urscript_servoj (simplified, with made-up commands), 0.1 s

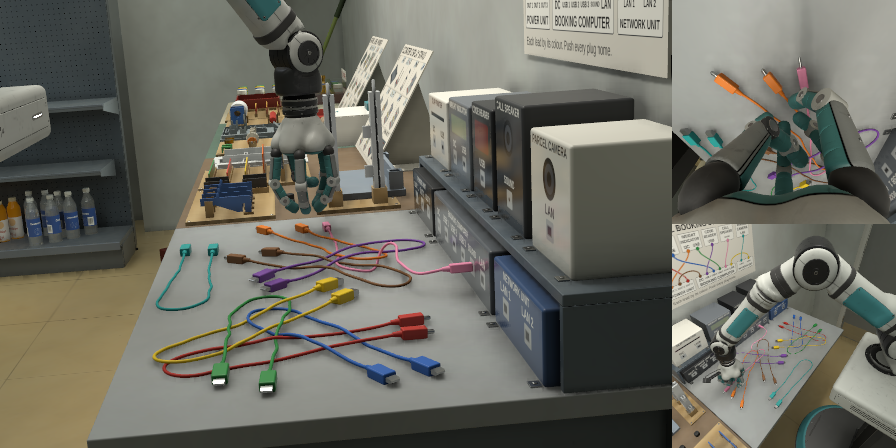R joints -32 49 93 0 39 95, 550 303 56, 0 0 -100, 45 -89 0, 30, tips 0 28 100, 21 -7 146, 12 16 147, -12 16 146, -21 -7 146. Torso joints 710. Base. Camera 523 -1233 379, 5 97 -23, 100 -6 -7
servoj([-0.5512, 0.8530, 1.6144, 0.0062, 0.6727, 1.6525])
rq_move(207)
set_thumb([0.000, 0.028, 0.100])
set_index([0.021, -0.007, 0.146])
set_middle([0.012, 0.016, 0.147])
set_ring([-0.012, 0.016, 0.146])
set_little([-0.021, -0.007, 0.146])
set_torso([0.710])
set_base([0.000, 0.000, 0.0000])

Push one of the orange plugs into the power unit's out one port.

servoj([-0.5714, 0.9054, 1.5950, 0.0174, 0.6366, 1.6576])
set_middle([0.012, 0.017, 0.147])
set_ring([-0.012, 0.017, 0.146])
set_little([-0.020, -0.007, 0.146])
set_base([0.000, 0.000, -0.0002])
